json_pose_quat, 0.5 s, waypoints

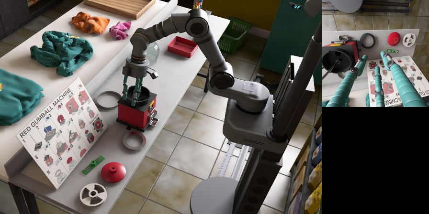R 588 118 295, 6 18 -98, -52 85 12, 50. Base. Camera 240 1260 1362, 13 -72 -68, -96 -25 8
{"arm": {"position": [0.588, 0.118, 0.295], "rotation": [0.052, -0.266, 0.959, 0.077], "gripper": 0.050}, "base": [0.000, 0.000, 0.000]}

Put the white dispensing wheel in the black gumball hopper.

{"arm": {"position": [0.592, 0.222, 0.232], "rotation": [0.098, -0.567, 0.815, 0.071]}}
